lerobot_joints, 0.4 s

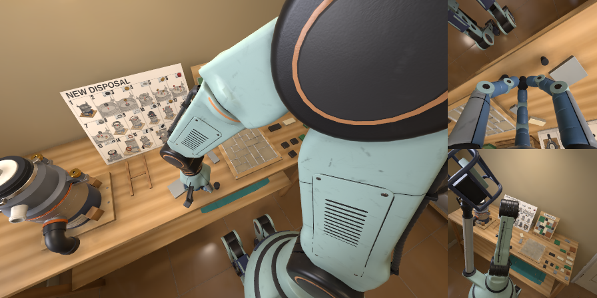R joints -30 8 131 -16 35 15, 279 155 65, 0 -8 -100, 87 48 -4, 14, tips 0 -15 147, 14 8 146, -13 7 146. Torso joints 180. Base. Camera 42 180 637, 50 -23 -83, -42 -91 0
{"j1.pos": -30.4, "j2.pos": 8.3, "j3.pos": 130.8, "j4.pos": -16.4, "j5.pos": 35.0, "j6.pos": 14.7, "grip.pos": 10, "thumb_x.pos": 0.0, "thumb_y.pos": -14.9, "thumb_z.pos": 146.5, "index_x.pos": 13.9, "index_y.pos": 7.8, "index_z.pos": 146.0, "middle_x.pos": -12.5, "middle_y.pos": 7.3, "middle_z.pos": 146.5, "t1.pos": 180.0, "forward.pos": 0.0, "left.pos": 0.0, "turn_left.pos": 0.0}

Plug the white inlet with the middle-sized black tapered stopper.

{"j1.pos": -36.9, "j2.pos": 11.8, "j3.pos": 128.3, "j4.pos": -26.0, "j5.pos": 41.1, "j6.pos": 2.1, "grip.pos": 0, "thumb_x.pos": 0.0, "thumb_y.pos": -9.5, "thumb_z.pos": 144.3, "index_x.pos": 7.4, "index_y.pos": 4.3, "index_z.pos": 142.7, "middle_x.pos": -5.6, "middle_y.pos": 2.6, "middle_z.pos": 142.8, "t1.pos": 180.0, "forward.pos": 0.0, "left.pos": 0.1, "turn_left.pos": 0.0}
